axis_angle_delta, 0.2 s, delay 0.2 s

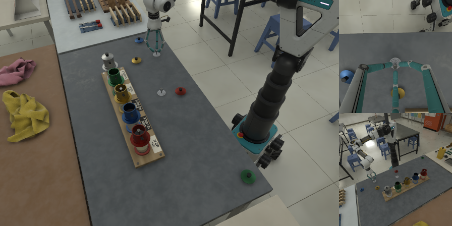R 236 -665 41, 0 0 -100, 81 59 0, 22, tips 0 -17 200, 16 9 200, -15 9 200. Base. Camera 998 184 860, -44 -44 -78, -69 73 -2

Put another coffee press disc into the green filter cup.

position: 0.0 0.0 -0.8; rotation: -0.67 -0.74 -0.09 0.1; gripper: 1.0; thumb: 0.0 0.6 0.0; index: -0.5 -0.3 0.0; middle: 0.5 -0.4 0.0
base: 0.0 0.0 0.0
